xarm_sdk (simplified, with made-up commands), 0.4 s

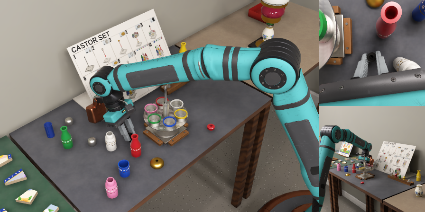R 564 526 26, -32 -18 -93, -50 86 0, 21. Camera -358 830 1009, 68 -31 -66, -43 -90 -2
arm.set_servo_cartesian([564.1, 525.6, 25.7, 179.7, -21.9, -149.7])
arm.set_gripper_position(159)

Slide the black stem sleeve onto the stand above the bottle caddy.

arm.set_servo_cartesian([563.8, 521.7, 74.9, 179.7, -21.9, -149.7])
arm.set_gripper_position(11)
